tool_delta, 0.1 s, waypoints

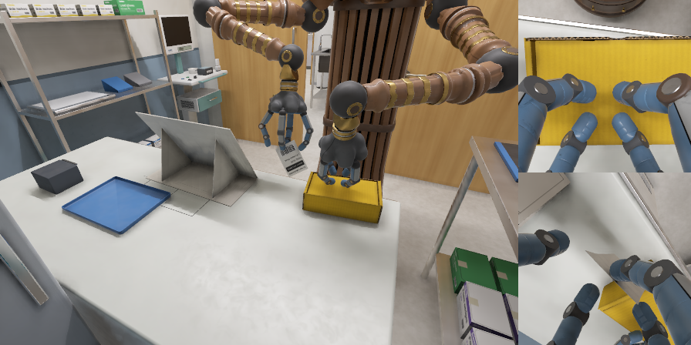R 75 392 841, -9 96 -26, 94 0 -34, 100, tips 0 -60 179, 18 4 181, 0 60 179, -22 1 180. L 231 436 686, 12 94 32, 89 -25 38, 31, tips 0 25 179, 25 0 179, 0 -25 179, -25 0 179. Base. Camera 549, -2 52 86, 100 4 0

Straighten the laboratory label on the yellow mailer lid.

R500500499500499500499t500501500i500500500m500499500r500500500 L500500500500500500499t500500500i500500500m500499500r500500500 B501500500
